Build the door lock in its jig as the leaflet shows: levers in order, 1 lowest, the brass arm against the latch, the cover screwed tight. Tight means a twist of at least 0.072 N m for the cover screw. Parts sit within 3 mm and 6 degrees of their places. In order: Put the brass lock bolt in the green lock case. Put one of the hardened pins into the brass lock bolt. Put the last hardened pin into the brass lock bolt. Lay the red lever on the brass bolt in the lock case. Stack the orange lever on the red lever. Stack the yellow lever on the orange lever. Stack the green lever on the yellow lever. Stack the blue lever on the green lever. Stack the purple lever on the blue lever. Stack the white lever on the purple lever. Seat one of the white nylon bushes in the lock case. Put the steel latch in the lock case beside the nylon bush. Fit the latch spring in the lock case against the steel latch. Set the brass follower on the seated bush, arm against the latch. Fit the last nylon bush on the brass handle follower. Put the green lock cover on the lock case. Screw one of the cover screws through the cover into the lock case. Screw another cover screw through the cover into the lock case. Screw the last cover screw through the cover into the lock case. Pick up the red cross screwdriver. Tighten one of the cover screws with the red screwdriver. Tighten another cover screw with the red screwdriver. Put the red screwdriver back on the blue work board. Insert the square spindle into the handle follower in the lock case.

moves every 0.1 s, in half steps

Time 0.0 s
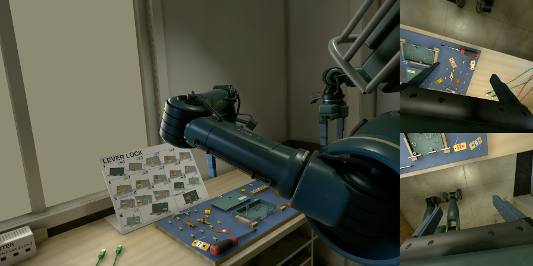C511 R610561497500600500573500569110e683509479 L518568457500600500427500431110e495519386

hold
R500496500 L500496500
R500484500e500484500 L500484500e500484500
R500466500e500466500 L500466500e500466500
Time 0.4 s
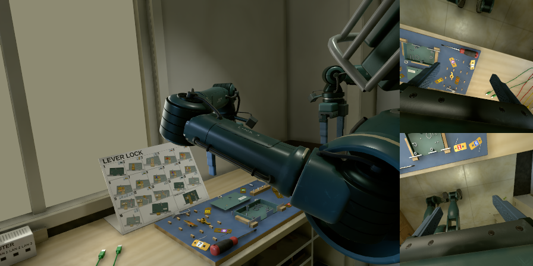C511 R610558497500600500573500569110e683508478 L518566457500600500427500431110e495518386

R500454500e500454500 L500452500e500454500
R500446500e499452498 L500446500e502452500
R500450500e499456498 L500452500e502456500
R500458500e500460500 L500458500e500460500
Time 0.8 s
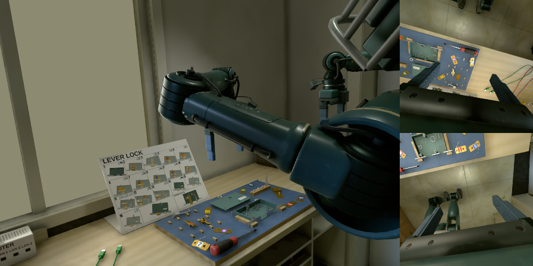C511 R610548497500600500573500569110e683498478 L518555457500600500427500431110e495508386

R500460500e500460500 L500460500e500460500
R500462500e500460500 L500462500e500460500
R500462500e500460500 L500462500e500460500
R500462500e500460500 L500462500e500460500
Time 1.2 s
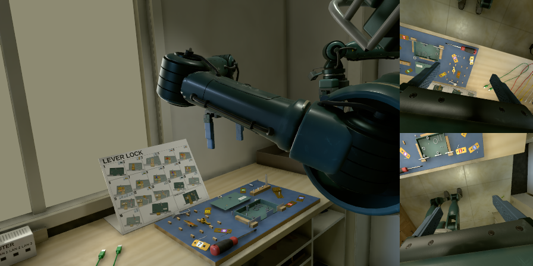C511 R610539497500600500573500569110e683490478 L518547457500600500427500431110e495500386

R500466500e501462502 L500466500e498462500
R500478500e501470502 L500478500e498470500
hold
hold
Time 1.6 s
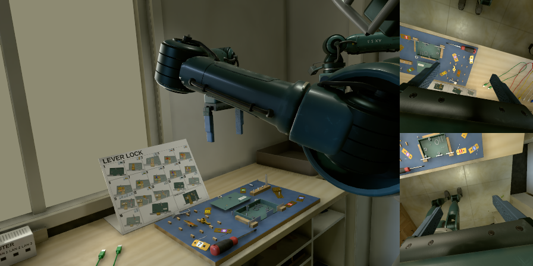C511 R610536497500600500573500569110e683484479 L518543457499600500427500431110e495494386

hold
hold
hold
B501499500
B507495499
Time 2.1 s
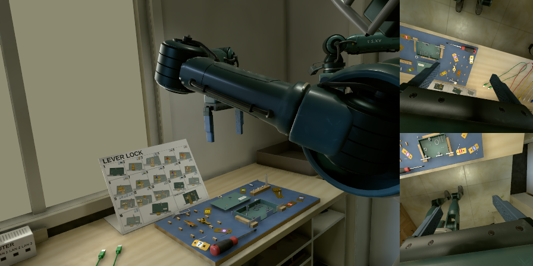C511 R610535497500600500573500569110e683484479 L518543457500600500427500431110e495494386

B515489498
B523482498
B530477497
B537472496
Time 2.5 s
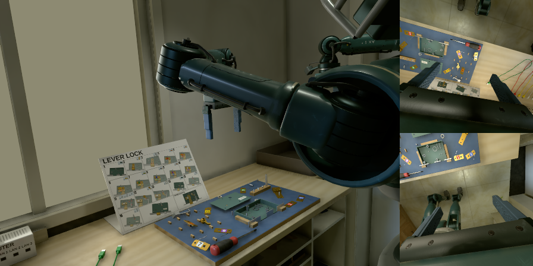C511 R610535508500600500573500568110e683484489 L517543468499600500427500432110e494494397

B542468496
B545466496
B548465495
B548464495
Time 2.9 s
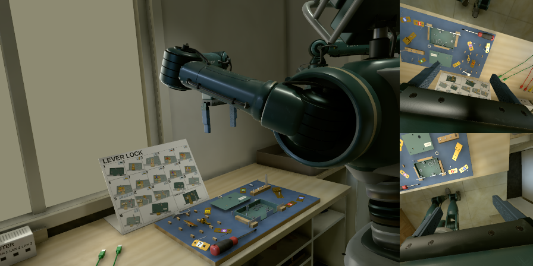C511 R609536531500600500574500567110e682484511 L516543493499600500426500433110e492494422

B547464495
B544467496
B541470496
B535473497
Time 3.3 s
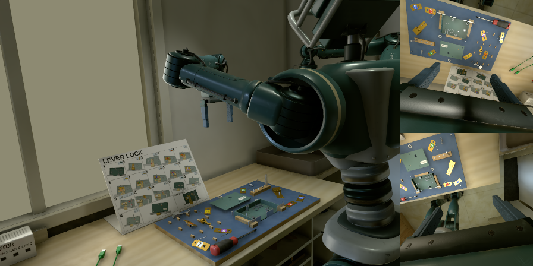C511 R609536555500600500575500566110e681484534 L515543519499600500425500434110e490494448

B528478497
B522483498
B514490498
hold
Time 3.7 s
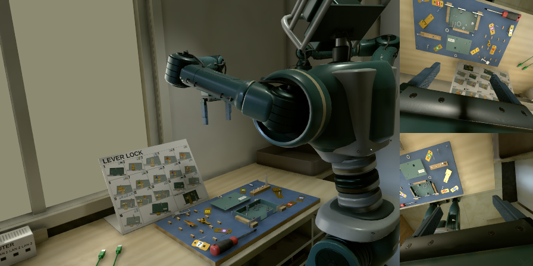C511 R609536568500600500575500566110e681484546 L515543532499600500425499434110e489494461

hold
hold
hold
hold
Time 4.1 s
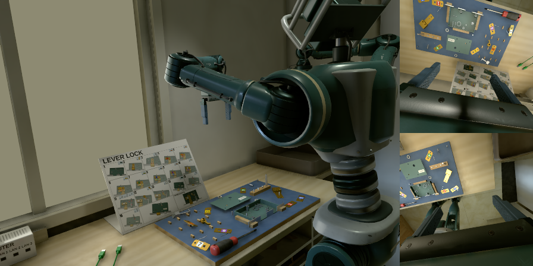C511 R609535567500600500576500566110e681484546 L515543531499600500425500434110e489494461

hold
R502500500500502500500
R507504506500506502500
R515512514500512502500
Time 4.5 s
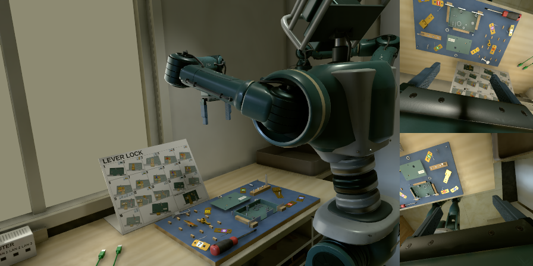C511 R609536568499600500577501564110e682485546 L514543531500600500425500434110e489494461

R524520520500518502500
R530528522499526504500e528534497
R533536525497530505500e530544497
R535546525497532505500e531558500
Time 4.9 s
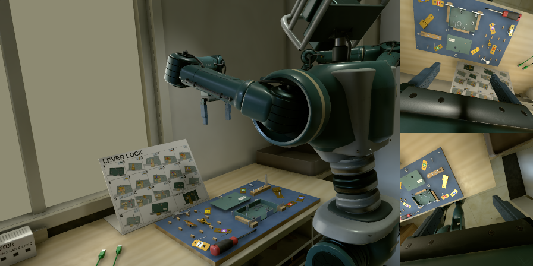C511 R615541573496600499587504550110e687492546 L514543531500600500425500434110e489494461

R533558525495536505500e529566501
R526570521493536504500e524572504
R517580515491536502500e516584510
R504586507489534501500e507590514
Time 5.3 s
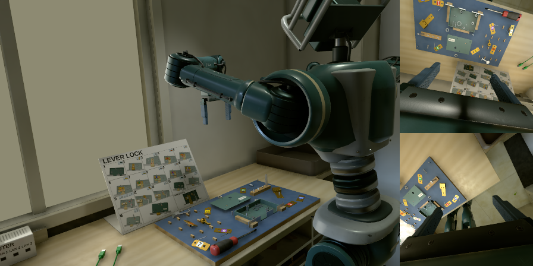C511 R621556578492600495597509525110e692509547 L515543531500600500425500434110e489494461

R492590500489530501500e496588517
R475594494490526500500e484592521
R458592485490522498500e471590526
R443584480493518496500e458582529
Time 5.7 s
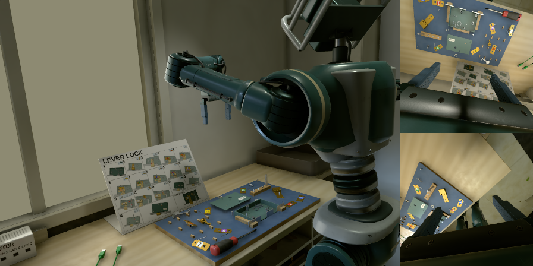C511 R618573577491599489599510506110e689528551 L515543532500600500425500434110e489494461

R432578475495514495500e447580530
R425570469497508495500e439568530
R422560466501504494500e434554531
R420548465505500495500e429544530
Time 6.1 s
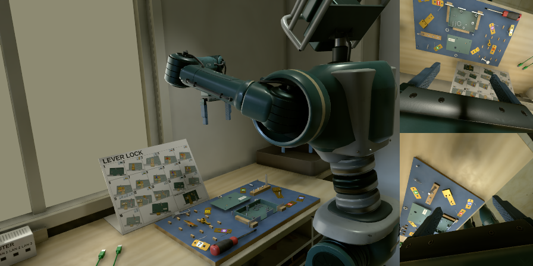C511 R601591571494599487600505496110e676543558 L515543531499600500425500434110e489494461

R423538468507498496500e432534526
R431530470509498496500e433524522
R441522473511498497500e439516520
R448516477511496497500e444510517
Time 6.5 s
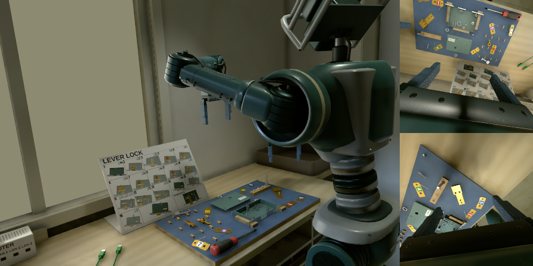C511 R588597565498600492600502498110e662548563 L514543531499600500425500434110e489494461

R457512481511496499500e453506513
R467508485509498498500e462500511
R478504490506498500500
R487502495
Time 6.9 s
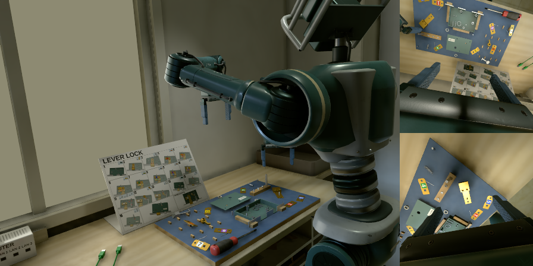C511 R579600561500600500600500500110e653549565 L514543531499600500425500434110e489494461

hold
hold
hold
R500520498500500500460 L491522485500498500460
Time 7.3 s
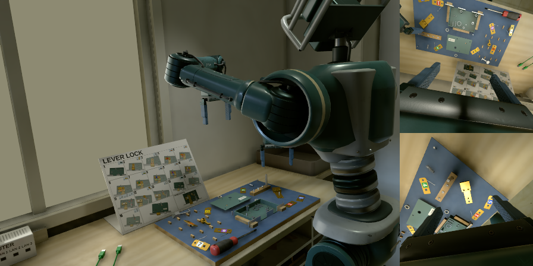C511 R578600561500600500600500500110e653550565 L514543531499600500425500434110e489494461

R500542498500500500460 L483544469500496500460
R500560498500500500460 L475566452500494500460
R500566498500500500460 L470576445500492500500
R500562498500500500460 L468584440500490500460
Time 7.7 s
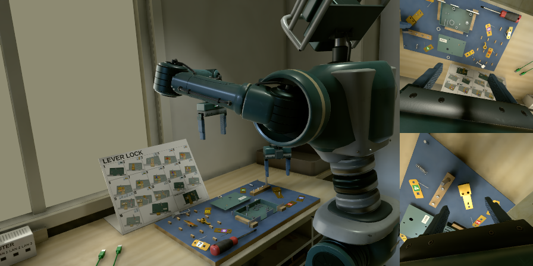C511 R578613560500600500600500500074e653553563 L509558521499600500428500430095e482500453

R500546500500500500464 L468584440498490500460
R502524500 L468582440498492500460
L468582440500492500460e475532444
R500500500 L468584438500490498460e478530441
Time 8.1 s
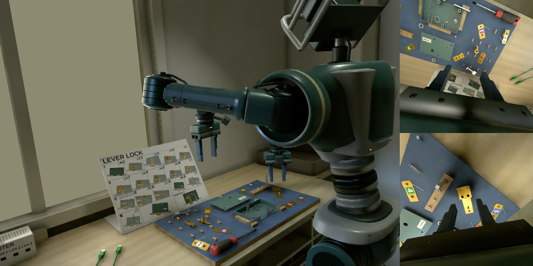C511 R579617561500600500600500500043e653555562 L502576509499600500433500426059e476508441

L468584438500490498460
L468582440500492500460
L468584440500492502500
L468584440500490500500
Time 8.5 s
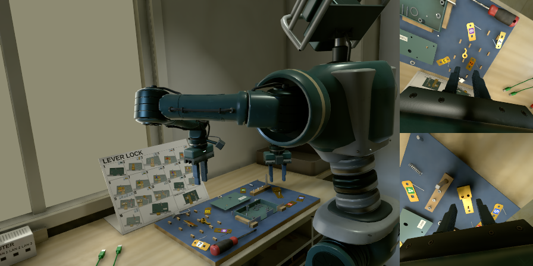C511 R578617561500600500600500500043e653555562 L495594496500600500438500422023e472515429

L468582440500490500500
L468582440500492500500
L469580443500492500500
L477566459500494500500
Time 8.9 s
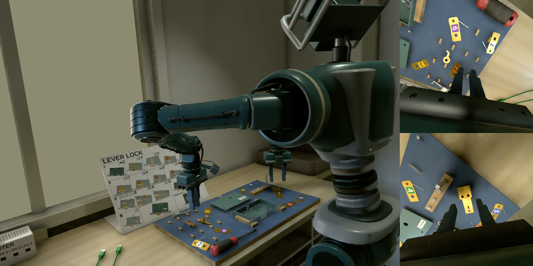C511 R578617561500600500600500500043e653555562 L489609485500600500443500418015e472523418

L485552471
L493528488500498500500e500506498
hold
L500500500
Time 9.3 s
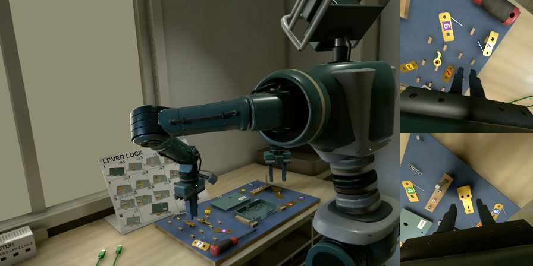C511 R578617561500600500600500500043e653555562 L487616481500600500444500417015e472525417

hold
R500502500 L500500500
R500520500
R498540500
R498550500
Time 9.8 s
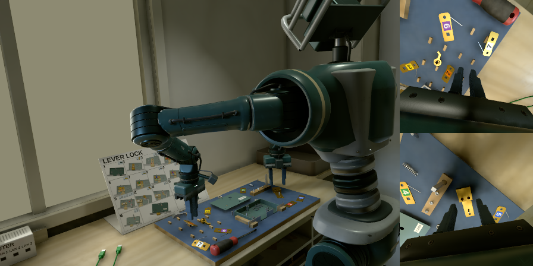C511 R578623561500600500600500500043e652557562 L487616481500600500444500417015e472525417

R498548501
R500538500
R500528500
R500514500
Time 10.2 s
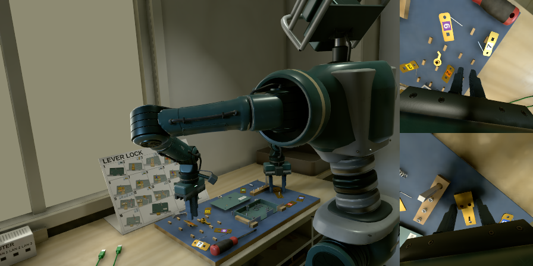C511 R578630561500600500600500500043e651560560 L487616481500600500444500417015e472525417

hold
hold
R500500500500502500482
hold
hold
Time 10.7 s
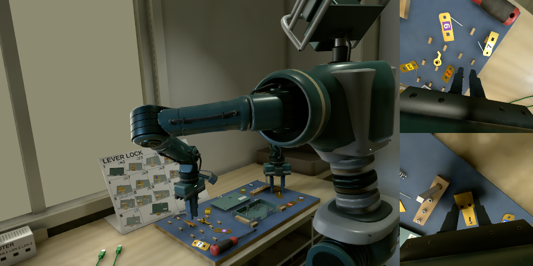C511 R578631561500600500600500499034e651560560 L487616481500600500444500417015e472525417

hold
hold
hold
R500476500
R500452500
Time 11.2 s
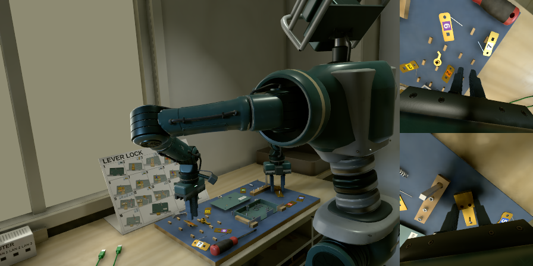C511 R578627561500600500600500499033e651560560 L487616481500600500444500417015e472525417

R500434502
R500428502
R500428500
R497432495500504500500
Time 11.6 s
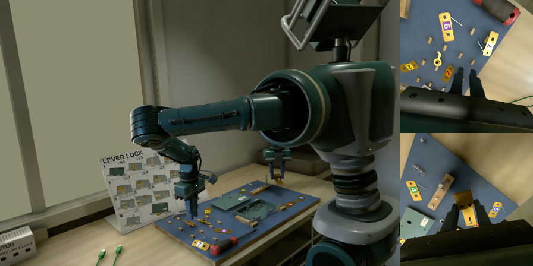C511 R578613561500600500600500499033e653555563 L487616481500600500444500417015e472525417

R490448483500520500500
R482468467500542500500
R472486448500564500500
R467494436500580500500
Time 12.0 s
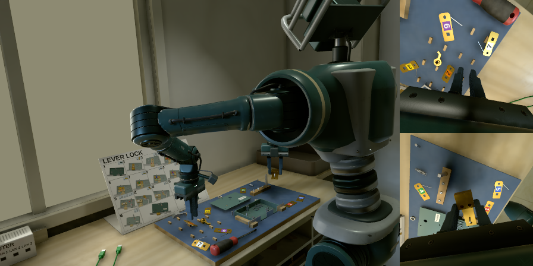C511 R575607554500600500596500471033e649555563 L487616481500600500444500417015e472525417

R464498431500586502500
R464500431500586502500
R464500431498586501500
R464500429498586501500e446536478
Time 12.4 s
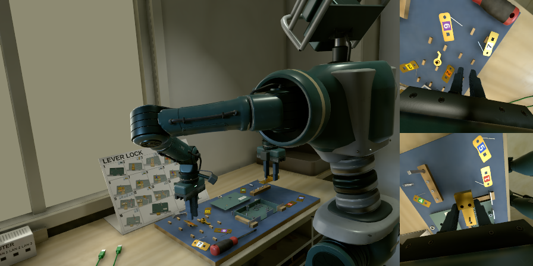C511 R566607538499600500554500416033e638564559 L487616481500600500444500417015e472525417

R464498429500588502500e444520486
R464498429500588500500e439498497
R464498431498586501500e436490498
R464500431498586501500e436494492
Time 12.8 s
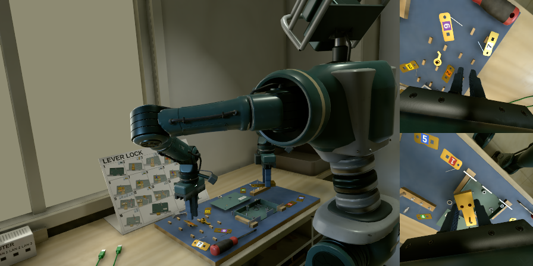C511 R558607523499600500493500400033e625566557 L487616481500600500444500417015e472525417

R466500432498586501500e435498488
R466500432498588501500e434494485
R468506438498586501500e441500479
R474514448498578500500e452506476
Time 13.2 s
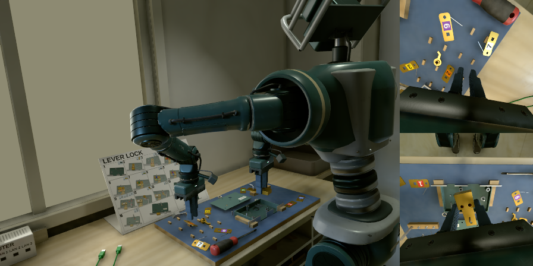C511 R551608509498600501436499423033e612565554 L487616481500600500444500417015e472525417

R483540463498550500500e473516475
R487562476500522500500
R495568488
R499556496
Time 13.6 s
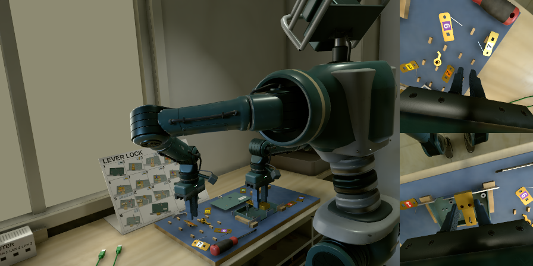C511 R549621505499600501424500435033e609570549 L487616481500600500444500417015e472525417

R500530500500500502500
R500508500
hold
hold
R502500500
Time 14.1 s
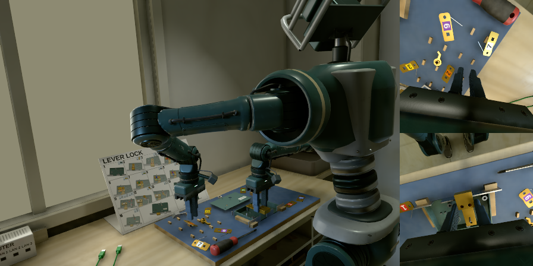C511 R549623505498600501424499435033e610571548 L487616481500600500444500417015e472525417

R500504502499500498500
R500508502499500496500
R500510502499500496500
R500508500
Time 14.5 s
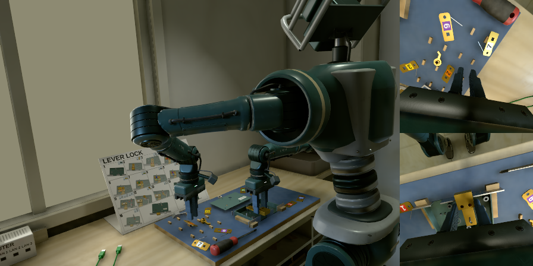C511 R549625505501600500424501435033e610571548 L487616481500600500444500417015e472525417

R500504500
R498502500
R500504500
R500506500
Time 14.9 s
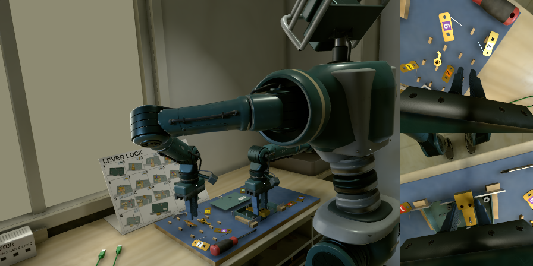C511 R549626505501600500424501435033e610571548 L487616481500600500444500417015e472525417

R500508500
R500508500
R500508500
R500510500
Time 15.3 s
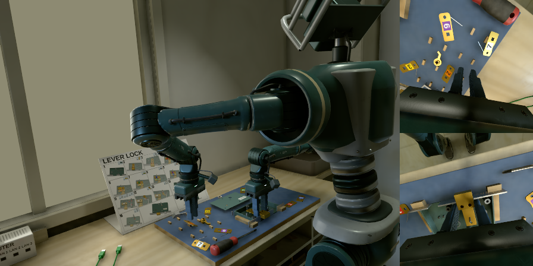C511 R549628505501600500424500435033e610572547 L487616481500600500444500417015e472525417

R500510500
R500508500
R500508500
R500506498
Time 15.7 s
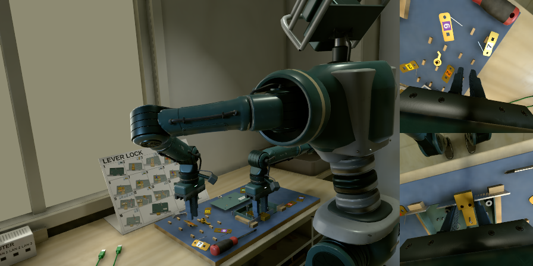C511 R549630505501600500424501435033e610573547 L487616481500600500444500417015e472525417

hold
hold
R500500500498500500510
R500500500498500500504
hold
